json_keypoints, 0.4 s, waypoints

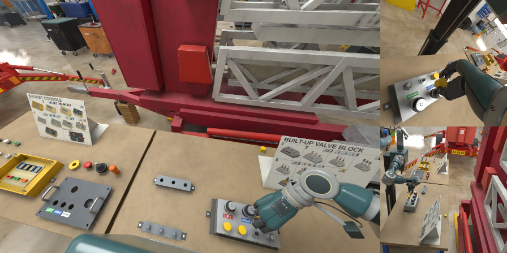R 219 -226 194, 2 0 -100, -66 75 -1, 20, tips 15 30 124, 24 64 125, 7 64 125, -11 43 56, -22 42 51. Base. Camera 127 10 733, 64 13 -75, 19 -98 0
{"arm": {"points": [216.8, -226.1, 313.8, 232.0, -241.1, 194.1, 205.9, -211.4, 193.6], "thumb": [15.4, 29.7, 123.8], "index": [24.0, 64.5, 124.9], "middle": [6.6, 64.1, 124.5], "ring": [-10.6, 42.5, 56.2], "little": [-21.9, 41.7, 51.4]}, "base": [0.0, 0.0, 0.000]}

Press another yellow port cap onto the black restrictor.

{"arm": {"points": [181.2, -234.9, 264.8, 191.4, -242.6, 144.9, 172.7, -226.7, 144.8], "thumb": [17.1, 48.1, 117.9], "index": [22.8, 55.5, 122.1], "middle": [6.3, 55.4, 121.0], "ring": [-10.8, 42.8, 55.8], "little": [-21.5, 41.6, 51.4]}, "base": [0.1, 0.0, 0.000]}
